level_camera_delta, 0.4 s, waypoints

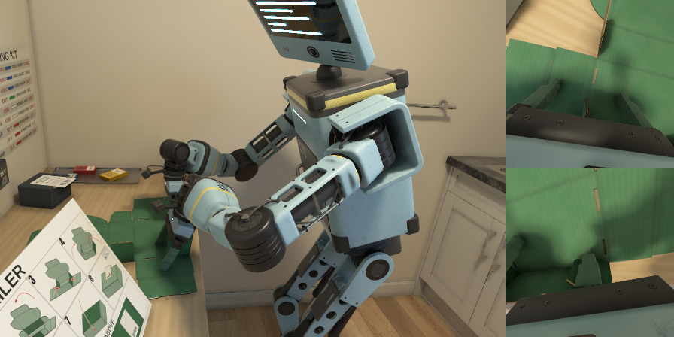R -207 569 1019, 1 99 -12, -33 12 94, 0. L -196 581 821, -43 89 -15, -34 0 94, 106. Base. Camera 599, 3 36 93, 100 -9 0

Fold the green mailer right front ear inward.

R458496504513500503501 L501519499500500502499 B500500500
